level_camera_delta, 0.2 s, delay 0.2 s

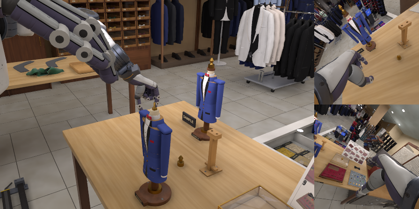R -105 92 237, 32 94 12, 88 -34 33, 96, tips 15 -12 123, 21 106 124, 4 106 125, -13 107 122, -28 104 102. L -33 419 927, 4 100 -6, -84 0 -55, 28, tips 15 -17 124, 15 -76 125, 7 -43 74, -10 -40 66, -22 -39 60. Camera 1458, 0 40 92, 100 0 0

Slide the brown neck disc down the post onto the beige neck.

R500500500t500500500 L490563585504499503500t500500500i500500500m500500500r500500500l500500500
